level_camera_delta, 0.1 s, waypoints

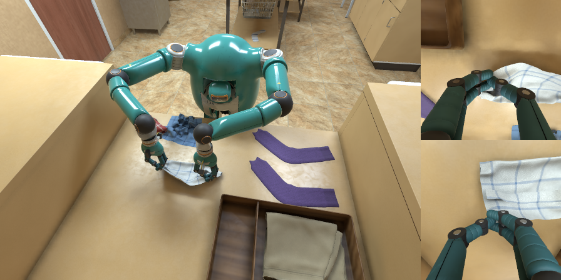R -265 785 518, -2 99 -12, 98 -1 -21, 0, tips 0 0 141, 12 1 143, -12 2 144. L -54 785 460, -2 99 -13, -98 1 22, 0, tips 0 2 141, 12 -4 144, -12 -6 145. Base. Camera 878, -4 77 64, 100 5 0

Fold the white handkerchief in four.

R499461501488500503500t500513492i500490495m500490495 L503459503489500503500t500488493i500511494m500513493 B500500500
